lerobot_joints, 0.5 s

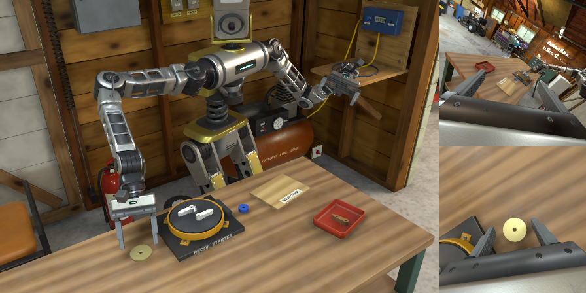R joints 53 106 -80 86 -88 37 20, 321 -688 45, 40 -28 -87, -57 -82 0, 76. L joints 21 32 -2 118 -78 65 -22, 431 108 236, 28 -96 -7, -90 -29 32, 110. Torso joints 408. Base. Camera 1015 -1079 745, -61 62 -49, 73 69 -4
{"right_j1.pos": 52.9, "right_j2.pos": 106.3, "right_j3.pos": -80.1, "right_j4.pos": 86.3, "right_j5.pos": -88.2, "right_j6.pos": 36.7, "right_j7.pos": 20.1, "right_grip.pos": 69, "left_j1.pos": 20.6, "left_j2.pos": 31.7, "left_j3.pos": -2.5, "left_j4.pos": 117.7, "left_j5.pos": -77.8, "left_j6.pos": 65.5, "left_j7.pos": -21.6, "left_grip.pos": 100, "t1.pos": 408.5, "forward.pos": 0.0, "left.pos": 0.0, "turn_left.pos": 0.0}

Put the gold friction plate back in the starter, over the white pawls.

{"right_j1.pos": 51.2, "right_j2.pos": 103.9, "right_j3.pos": -83.2, "right_j4.pos": 84.5, "right_j5.pos": -88.6, "right_j6.pos": 32.0, "right_j7.pos": 21.1, "right_grip.pos": 69, "left_j1.pos": 20.6, "left_j2.pos": 31.7, "left_j3.pos": -2.5, "left_j4.pos": 117.7, "left_j5.pos": -77.8, "left_j6.pos": 65.5, "left_j7.pos": -21.6, "left_grip.pos": 100, "t1.pos": 408.5, "forward.pos": 0.0, "left.pos": 0.0, "turn_left.pos": 0.0}
